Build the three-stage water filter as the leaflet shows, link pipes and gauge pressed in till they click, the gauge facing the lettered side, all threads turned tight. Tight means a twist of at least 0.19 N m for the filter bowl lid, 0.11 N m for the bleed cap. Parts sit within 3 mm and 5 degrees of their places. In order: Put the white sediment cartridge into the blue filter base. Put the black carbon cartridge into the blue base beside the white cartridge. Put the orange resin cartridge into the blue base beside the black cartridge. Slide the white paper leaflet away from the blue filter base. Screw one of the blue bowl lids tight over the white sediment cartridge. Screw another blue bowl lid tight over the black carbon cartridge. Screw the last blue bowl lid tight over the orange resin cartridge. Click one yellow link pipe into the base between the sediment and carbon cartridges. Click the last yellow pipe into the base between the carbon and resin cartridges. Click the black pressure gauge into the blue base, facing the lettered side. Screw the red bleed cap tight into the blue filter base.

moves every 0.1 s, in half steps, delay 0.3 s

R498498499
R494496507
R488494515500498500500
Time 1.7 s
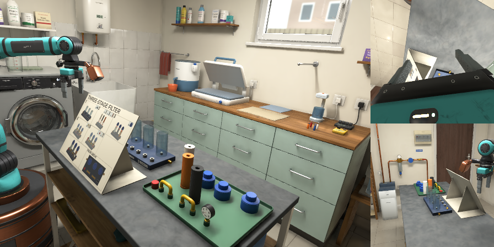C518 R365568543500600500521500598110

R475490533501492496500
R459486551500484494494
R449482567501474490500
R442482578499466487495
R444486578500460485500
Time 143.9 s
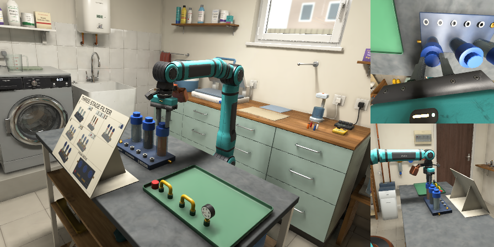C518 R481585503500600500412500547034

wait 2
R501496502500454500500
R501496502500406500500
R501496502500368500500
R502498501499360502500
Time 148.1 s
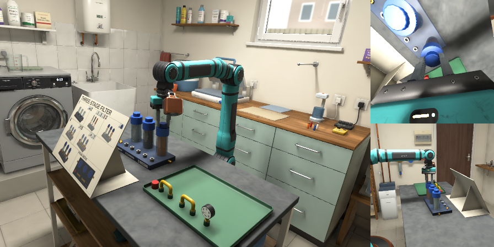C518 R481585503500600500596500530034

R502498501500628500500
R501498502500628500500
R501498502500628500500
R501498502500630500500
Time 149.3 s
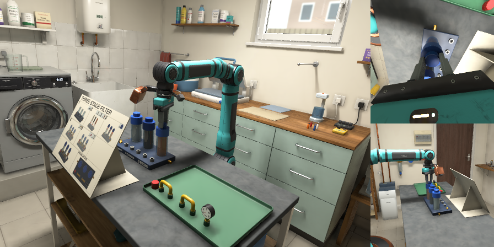C518 R481585503500600500458500409034

R501498502500614500500
R501498502500598500500
R501498502500576500500
R501498502500558500500
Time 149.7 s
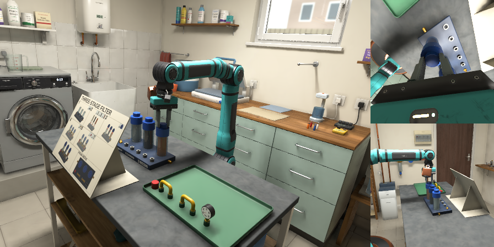C518 R481585503500600500407500463034

R501498502500536500500
hold
hold
hold
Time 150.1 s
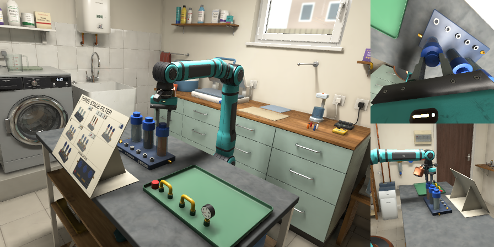C518 R481585503500600500400500506034

R501498502500502500520
hold
hold
hold
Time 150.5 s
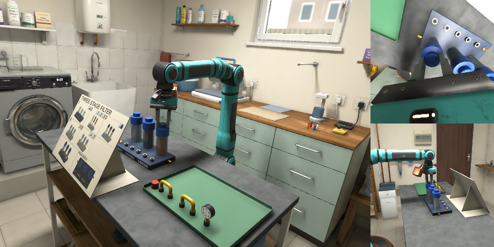C518 R481585503500600500400500510034

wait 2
R501486502
R504472501
R505458495499492502500
R510452484499480502500
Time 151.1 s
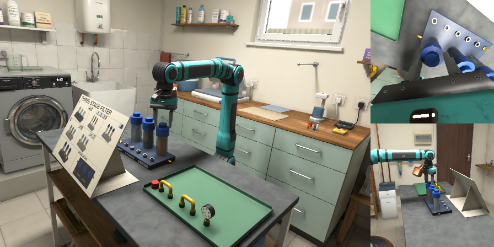C518 R481585503500600500401500511054

R515464467498460501500
R522482450498442501503
R528506435497424503500
R534520426499414504503
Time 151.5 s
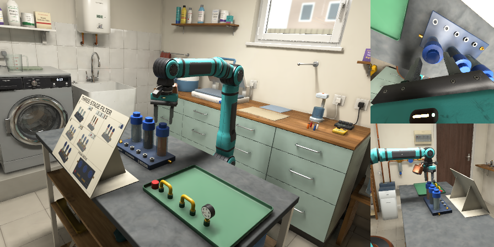C518 R481581502500600500400500509054

R536532421498408506500
R536536419498406506503
R537538417497404505500
R537540417498404506504
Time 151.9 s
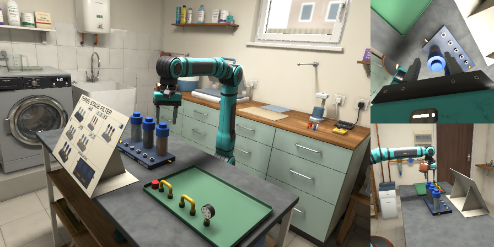C518 R485580491499600499405498467060

R537540415498406508500
R537540415499406510503
R533540414499406510500
R532540413499406510503
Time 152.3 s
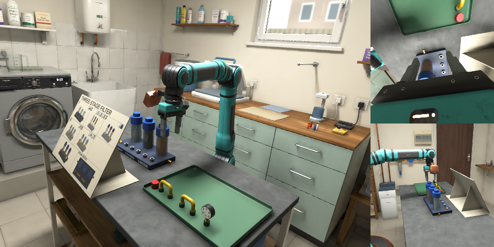C518 R491586477497600497438496422067

R522536411499406510500
R512530410499408510503
R494522407501408511500
R479518409501410511500
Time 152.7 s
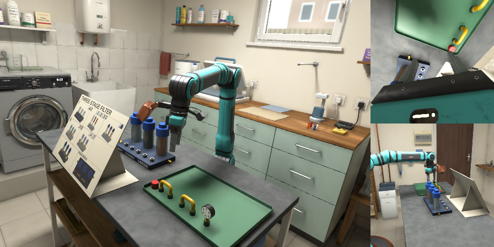C518 R497594462494600495490495401073

R472522420502420509500
R473530437502436509500
R482532460500458506500
R489530478499478504500
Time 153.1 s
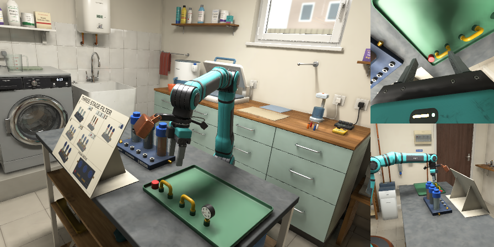C518 R498598448491599493538496407076

R498520493
hold
R502500501
R502496501500500500500
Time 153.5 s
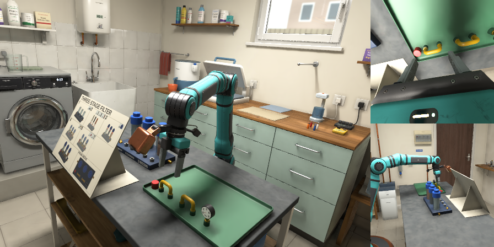C518 R493604437490599491569500428076

hold
hold
R499506502
R499518502
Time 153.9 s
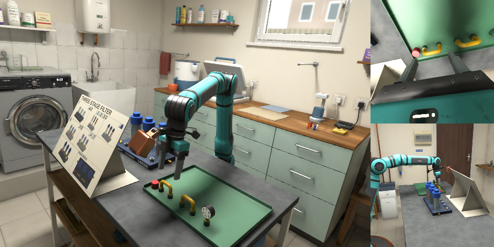C518 R493606437490599490570500428076

R498538499
R497550497
R497554497
R497548497
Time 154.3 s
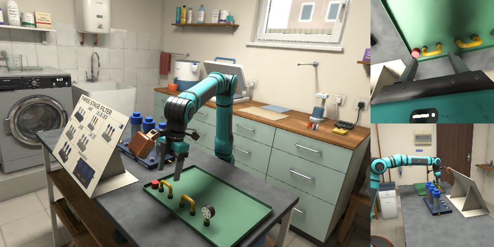C518 R493608436490599490570500428076

R498536499
R498522499
hold
hold
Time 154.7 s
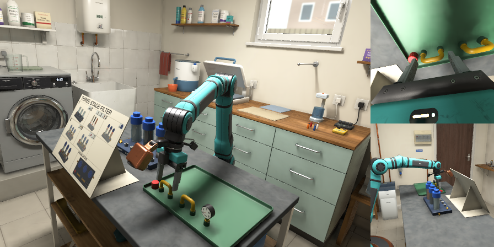C518 R492617436490599490570500428076

hold
R501498502500500500460
R501498502500500500460
R501498502500500500460
R502498501500500500490
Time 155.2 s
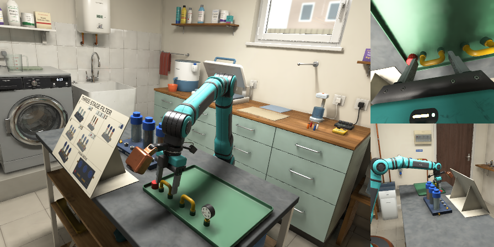C518 R492619435490599490570500428076

R502498501499500502490
R502498501499500502490
hold
hold
hold
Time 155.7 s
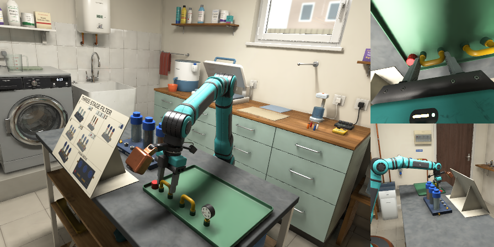C518 R492619435490599490570500428060

hold
R501486502
R501474502
R503458505
R502448509498498499500
R500434525498496501500
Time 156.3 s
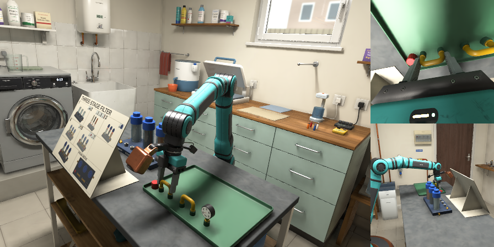C518 R492619435490599490570500428060

R495422542497494503500
R492412570494494507500
R488412592494492509500
R481418609491492510500
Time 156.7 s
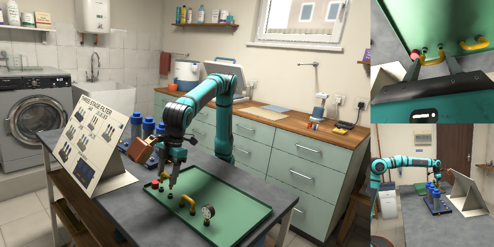C518 R492610437490599489571500429060

R475428616491494510500
R466442619494498509500
R455456621494500507500
R441472619497502503500
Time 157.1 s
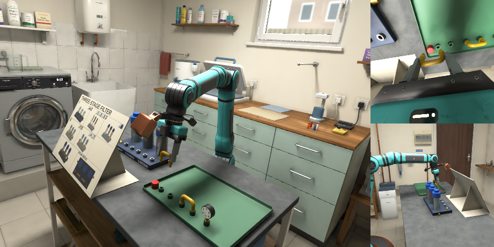C518 R490597450486598485574500432060

R431486618499504502500
R421496616500506500500
R418504613502506501500
R419508611502506499500
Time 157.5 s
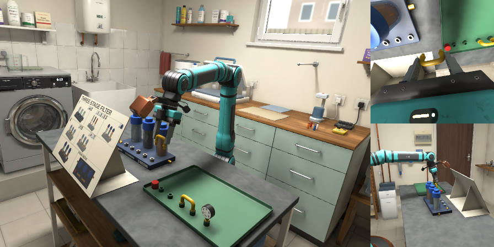C518 R481589472483597481574500433060

R419514611502504499500
R419520611503502497500
R421528609505500497500
R420536599507500496500
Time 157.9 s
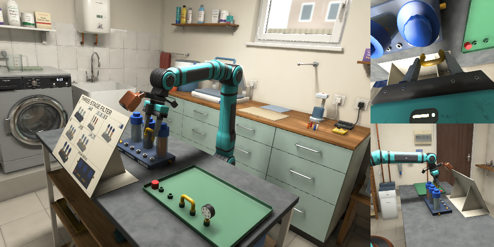C518 R468590489483597482572500431060

R420546582510498494500
R422556558510498492500
R430562537508498492500
R449554520506500493500
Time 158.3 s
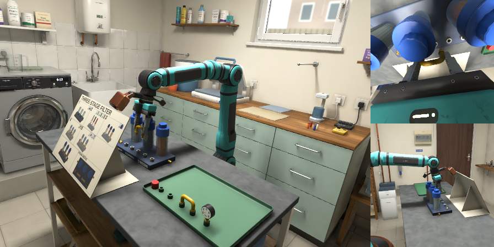C518 R453595509485598484572500430060

R470540511
R491522504
R499508502502500501500
hold
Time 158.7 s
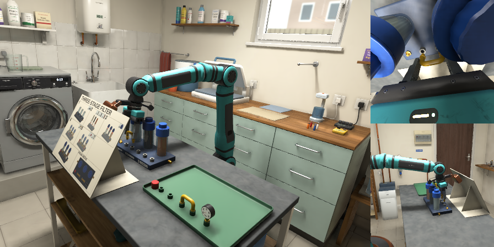C518 R441606515490599489572499431060

hold
hold
R501502502
R501506502
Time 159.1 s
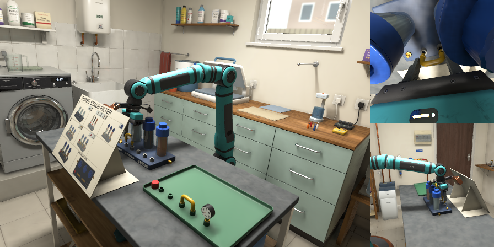C518 R440608515490599490572500431060

R501510502
R502510501
R502510501
R502510501
R501512502
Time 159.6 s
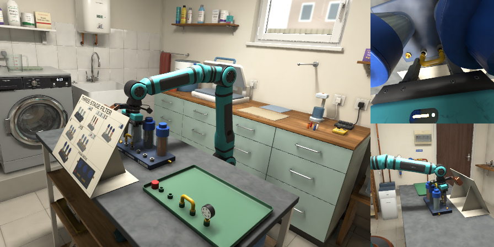C518 R440609515490599490572500431060

R501514502
R501520502
R501518502
R501514502
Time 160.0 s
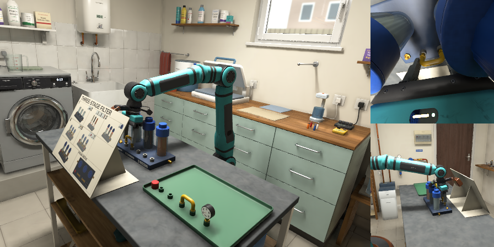C518 R440611515490599490572500431060

R501518502
R501520502
R501518502
R501512502
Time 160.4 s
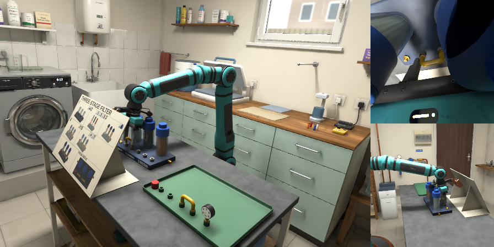C518 R440613515490599489572500431060

R501504502
R501498502
R501492502
hold
hold
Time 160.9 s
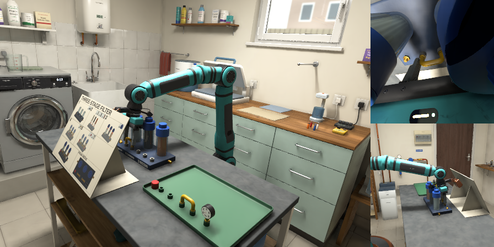C518 R440613515490599490572500431060

hold
R501494502
R501496502500500500516
hold
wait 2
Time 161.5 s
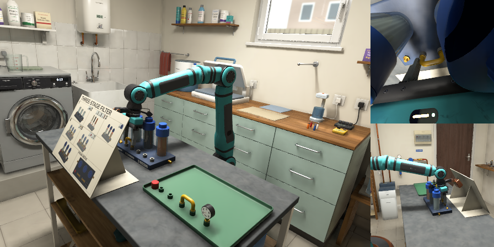C518 R440613515490599490572500431060

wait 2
R502486501
R504470501498502499500
R519446499498504501500
R538428496495506505500
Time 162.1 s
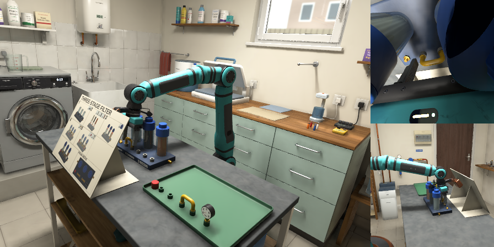C518 R440613515490599490572500431076

R564420484492508508500
R581418470489508510500
R583426446490508508500
R577434423492506506500
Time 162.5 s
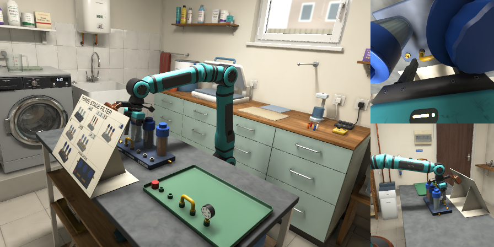C518 R444605514489599489571500429076

R572446403
R574454394498500499500
R580462389501498498500
R582466387503496497500
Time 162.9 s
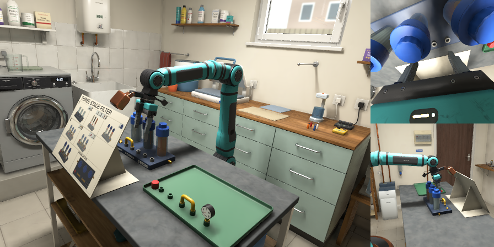C518 R457592504483597484567500426076

R582472385505494495500
R581476385506494493503
R579484384506494493500
R577492384506496491500
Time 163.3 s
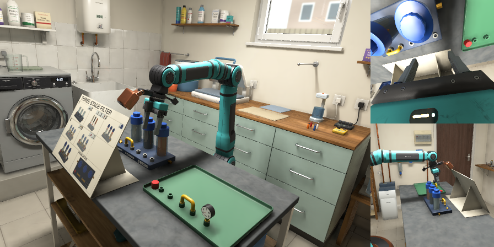C518 R470586485484598485568500427076

R575502381507498489500
R571512380509498488500
R568522379512500487500
R566528379512500487500
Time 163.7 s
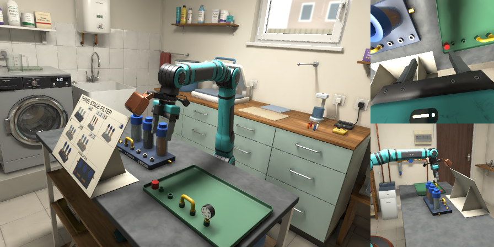C518 R484584465488599489570501429079

R565532381512500487500
R565536381512500485500
R562540384512500485500
R560548386512500485500
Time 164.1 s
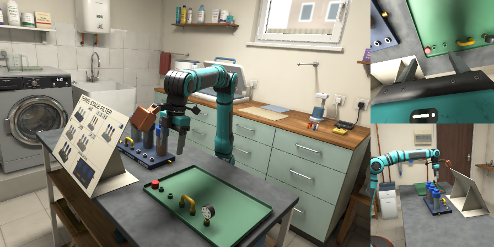C518 R495588444495600496570501429079

R554556400509500488500
R544560421509500490500
R530554450
R517540476
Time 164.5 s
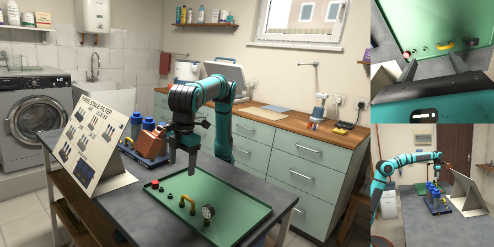C518 R504594426503600503570500429079

R508522492
hold
R502502501
hold
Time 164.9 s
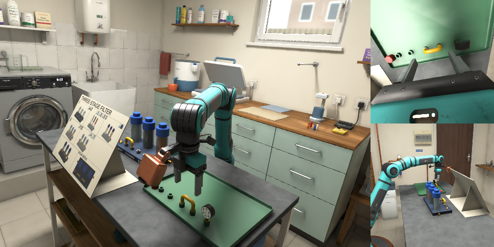C518 R510605415507599507570500429079

hold
R503506503
R503516505
R505536505
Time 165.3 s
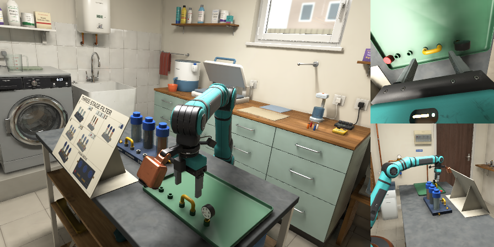C518 R510606415507599507570500429079

R506550508
R506556508
R506550508
R505536505500500500500
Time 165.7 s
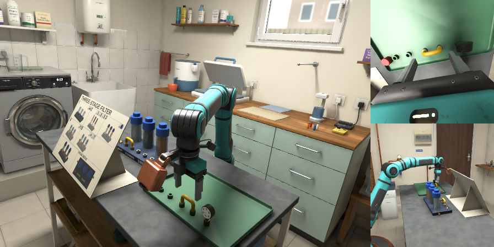C518 R511608415507600507570500429079

R503522503
hold
R501502502
hold
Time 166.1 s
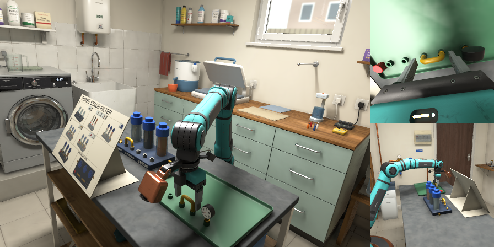C518 R511618416507599507570500429079

R501496502500500500460
R501496502500500500460
R501496502500500500460
R501496502500500500460
R501496502500500500490
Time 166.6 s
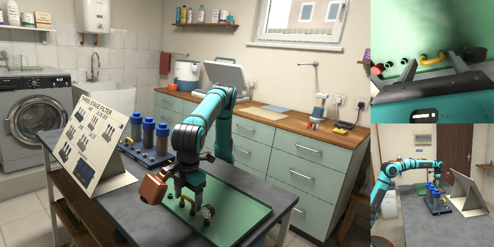C518 R511619416507599507570500429079

R501496502500500500490
R501498502500500500490
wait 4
R501486502
R501472502
R501456504
R499448510
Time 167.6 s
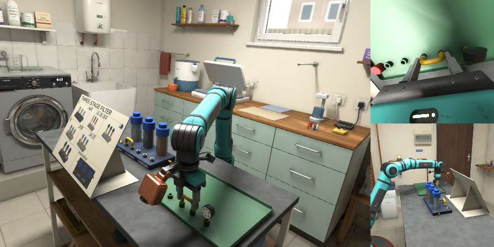C518 R511619416508599507570500429060

R493444533498500501500
R483446557
R472452590497502503500
R463464614497502505500
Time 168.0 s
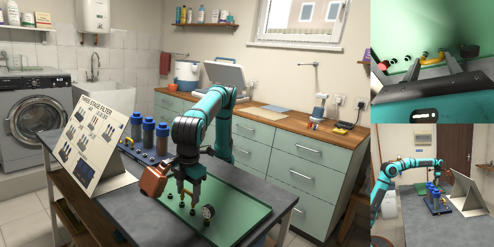C518 R511613417507599507570500429060

R457476629497502505500
R455482635497502505500
R452488634497502505500
R452490634497502505500
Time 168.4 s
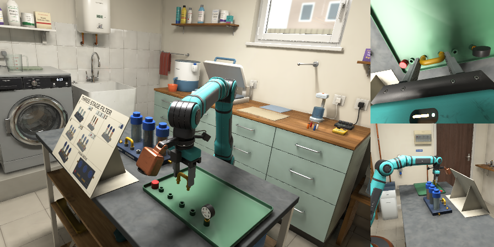C518 R506606432506600505570500428060

R448490633497502505500
R442488631
R431488624499500502500
R424486620
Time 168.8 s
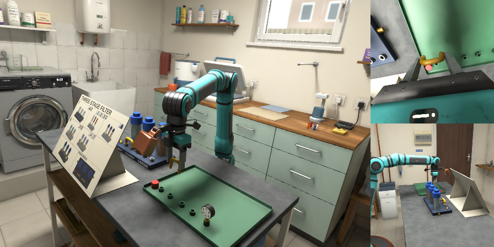C518 R498604454503600503569500428060

R416484614502496501500
R408484610502496499500
R402490602505494497500
R400498595508496494500
